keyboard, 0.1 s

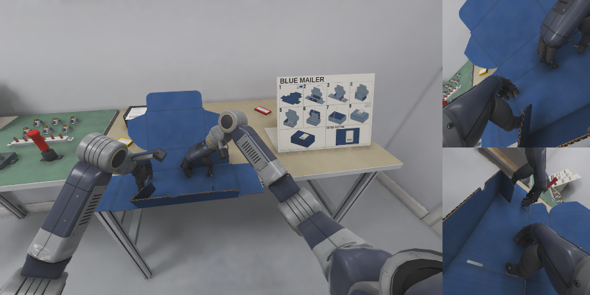R -80 484 457, 0 100 1, -100 0 2, 50, tips 15 14 124, 21 79 125, 4 79 125, -13 80 121, -27 82 109. L -239 457 391, 1 100 -6, 13 -6 -99, 51, tips 14 -13 124, 21 -79 126, 4 -79 125, -13 -80 122, -27 -82 109. Base. Camera 1361, 0 62 78, 100 0 0

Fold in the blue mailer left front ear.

R> z2 L> d8 f5 s6 k1
